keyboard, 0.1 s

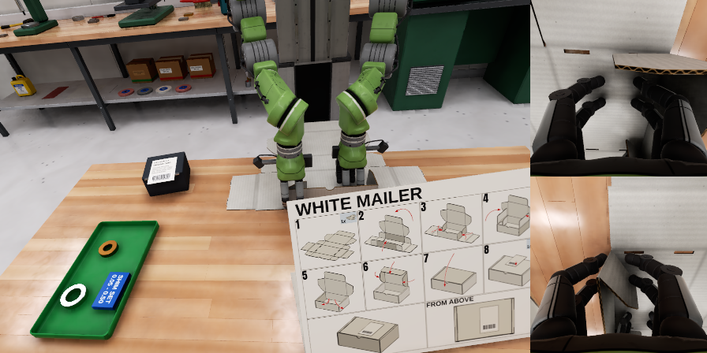R 16 568 594, 0 100 0, 1 0 100, 22, tips 19 -22 145, 18 17 144, -18 23 145, -18 -22 145. L 175 584 641, 0 100 0, -1 0 -100, 39, tips 19 27 146, 18 -27 146, -18 -28 147, -18 28 147. Base. Camera 601, -6 63 77, 99 10 0

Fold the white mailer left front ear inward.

R> d3 s2 x22 index 0 1 2 middle 0 2 1
